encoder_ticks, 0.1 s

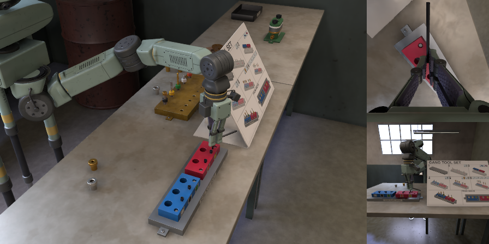R joints -42 112 91 64 69 99 -80, 835 83 99, 0 0 -100, 83 -56 0, 4. Torso joints 570. Base. Camera 1118 -765 767, -34 75 -56, 91 41 -1
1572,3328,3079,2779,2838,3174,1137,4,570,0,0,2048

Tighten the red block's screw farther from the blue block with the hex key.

1572,3329,3079,2778,2838,3175,1137,0,570,0,0,2048
